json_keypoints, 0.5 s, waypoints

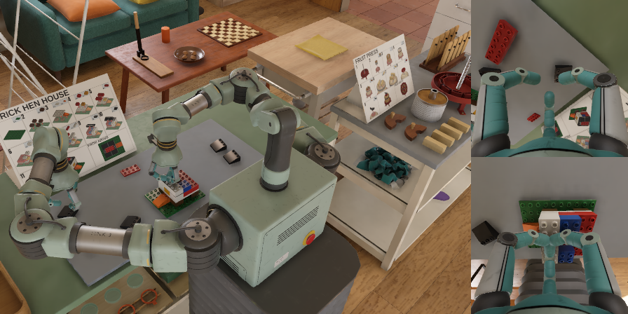R 444 14 927, 3 1 -100, -52 -85 -2, 0, tips 0 -8 132, 7 4 132, -5 3 132. L 531 316 952, 0 0 -100, 43 90 0, 32, tips 0 24 132, 21 -12 132, -20 -12 132. Base. Camera -456 632 1965, 53 -54 -65, -68 -73 6
{"right": {"points": [440.4, 13.3, 1047.0, 449.6, 22.8, 927.3, 439.1, 5.8, 926.8], "thumb": [0.0, -8.0, 132.1], "index": [6.7, 3.9, 132.3], "middle": [-4.9, 3.3, 132.3]}, "left": {"points": [530.6, 316.8, 1071.7, 541.7, 339.7, 951.6, 519.6, 292.9, 951.8], "thumb": [0.0, 24.3, 132.5], "index": [20.9, -11.8, 132.4], "middle": [-20.2, -11.8, 132.3]}, "base": [0.0, 0.0, 0.000]}

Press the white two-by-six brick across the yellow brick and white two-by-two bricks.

{"right": {"points": [440.3, 13.0, 1027.7, 449.4, 22.2, 908.0, 438.7, 4.6, 907.6], "thumb": [0.0, -5.2, 131.0], "index": [3.7, 0.5, 131.1], "middle": [-2.9, 0.7, 130.6]}, "left": {"points": [532.7, 316.4, 1070.8, 543.6, 339.4, 950.7, 521.5, 292.5, 950.9], "thumb": [0.0, 24.2, 132.5], "index": [20.3, -12.1, 132.6], "middle": [-20.3, -11.7, 132.2]}, "base": [0.2, 0.0, 0.001]}
